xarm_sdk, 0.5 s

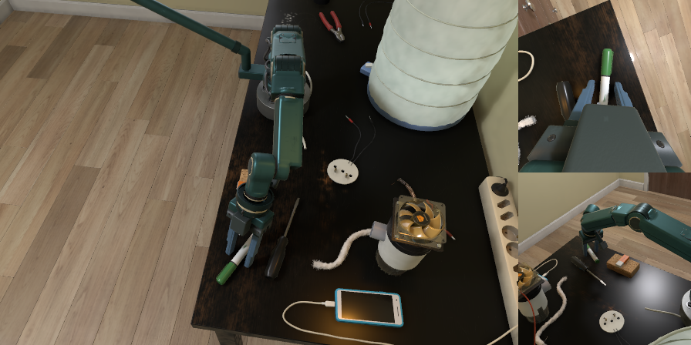R 478 -39 767, 32 -16 -93, -45 -89 0, 38. Camera 796 54 1519, -58 -9 -81, -15 99 -1
arm.set_servo_cartesian([477.8, -38.6, 767.2, -179.9, -20.9, -27.1])
arm.set_gripper_position(401)

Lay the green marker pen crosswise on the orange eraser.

arm.set_servo_cartesian([478.0, -38.7, 767.6, -179.9, -20.9, -27.1])
arm.set_gripper_position(0)
